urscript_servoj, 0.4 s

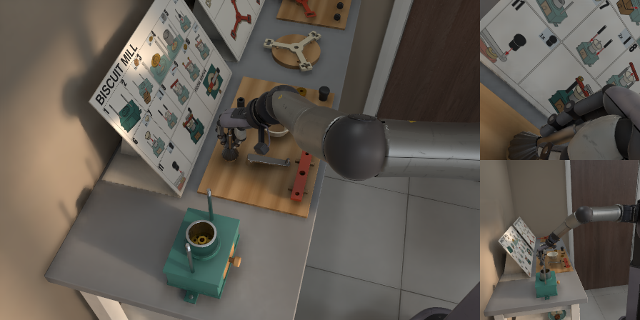R joints 100 24 -61 91 -45 42 90, 326 -632 65, 5 -9 -99, 53 -84 10, 4, tips 13 29 104, 20 45 105, 6 47 105, -8 34 53. Torso joints 846. Base. Camera 668 -31 893, -32 -52 -79, -85 53 -1
servoj([1.7422, 0.4243, -1.0643, 1.5918, -0.7939, 0.7272, 1.5754])
rq_move(242)
set_thumb([0.013, 0.029, 0.104])
set_index([0.020, 0.045, 0.105])
set_middle([0.006, 0.047, 0.105])
set_ring([-0.008, 0.034, 0.053])
set_torso([0.846])
set_base([0.000, 0.000, 0.0000])

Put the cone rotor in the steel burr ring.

servoj([1.7583, 0.4189, -1.0761, 1.6007, -0.8098, 0.7288, 1.5832])
rq_move(255)
set_thumb([0.014, 0.039, 0.101])
set_index([0.019, 0.040, 0.103])
set_middle([0.005, 0.041, 0.103])
set_ring([-0.008, 0.034, 0.050])
set_base([0.000, 0.000, -0.0001])
